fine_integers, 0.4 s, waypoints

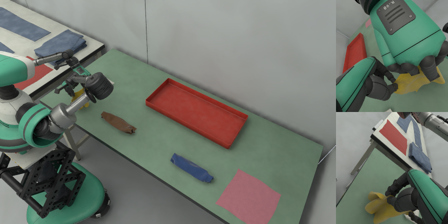R 360 68 151, 11 -1 -99, 11 99 0, 0, tips 11 38 124, 23 49 125, 6 52 126, -10 43 56, -22 42 51. L 452 56 148, 1 0 -100, 7 100 0, 0, tips 16 -40 123, 17 -54 124, 7 -45 63, -10 -43 56, -22 -42 51. Base. Camera -218 -1026 1274, 55 36 -76, 58 -82 3
35956,6793,15081,1747,30296,-67,0,1149,3835,12380,2275,4850,12479,596,5197,12611,-1007,4266,5577,-2187,4174,5123,45202,5607,14845,1084,31262,-49,0,1582,-3961,12297,1653,-5356,12420,659,-4467,6290,-1010,-4262,5586,-2186,-4209,5098,0,0,0

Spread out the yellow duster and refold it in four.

35988,5939,16392,1615,30306,-60,0,2009,7606,10293,1802,3226,11619,407,3183,11372,-1025,4290,5539,-2151,4171,5128,45163,4782,16152,1076,31270,-47,0,2000,-7258,10533,2355,-2204,10494,653,-4421,6334,-1057,-4211,5638,-2120,-4129,5156,-2,-3,1
